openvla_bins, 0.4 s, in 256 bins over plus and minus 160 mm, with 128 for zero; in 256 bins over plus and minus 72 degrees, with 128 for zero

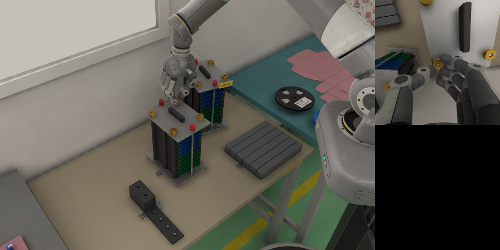R -37 -110 1341, -8 77 63, -88 24 -41, 7, tips 0 -15 174, 30 14 177, 0 15 177, -30 8 175. Base. Camera 1826, 1 -75 -66

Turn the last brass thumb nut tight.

131 128 128 128 155 152 0 128 129 128 128 127 128 128 127 128 128 128 128 128 128 128
